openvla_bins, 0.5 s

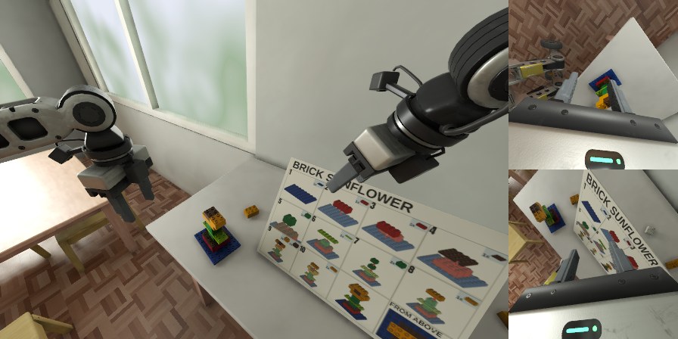R 166 18 320, -19 51 84, 91 -23 34, 56. L -252 78 398, 0 82 57, 16 -56 81, 55. Base. Camera 1259, 0 -83 -56

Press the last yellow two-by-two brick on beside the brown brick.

218 139 106 126 148 140 130 128 128 128 128 128 128 128 128 128 128
